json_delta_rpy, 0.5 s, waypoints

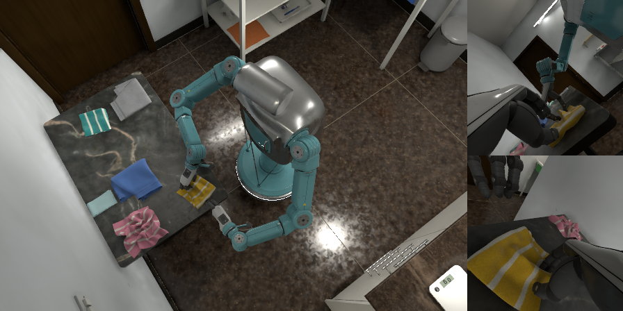R 530 -26 768, -5 0 -100, 97 24 -5, 25, tips 15 27 124, 21 66 125, 4 68 124. L 512 147 822, 4 -67 -74, -4 74 -67, 30, tips 15 -24 124, 21 -70 125, 4 -69 126. Base. Camera 620 533 2409, -19 -31 -93, -81 59 -3

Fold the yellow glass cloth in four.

{"right": {"position": {"x": 5.7, "y": 1.6, "z": -1.5}, "rotation": {"roll": 0.0, "pitch": -0.1, "yaw": -0.2}, "thumb": {"thumb_x": 0.0, "thumb_y": -0.4, "thumb_z": 0.5}, "index": {"index_x": 0.0, "index_y": -1.3, "index_z": -0.1}, "middle": {"middle_x": 0.0, "middle_y": 0.4, "middle_z": 0.4}}, "left": {"position": {"x": 0.5, "y": 0.0, "z": 0.0}, "rotation": {"roll": 0.1, "pitch": 0.2, "yaw": -0.1}, "grip": 0.31, "thumb": {"thumb_x": 0.0, "thumb_y": 0.1, "thumb_z": 0.0}, "index": {"index_x": 0.0, "index_y": -0.6, "index_z": -0.3}, "middle": {"middle_x": 0.4, "middle_y": -0.1, "middle_z": -0.5}}, "base": {"forward": 0.1, "left": -0.4, "turn_left": 0.0}}
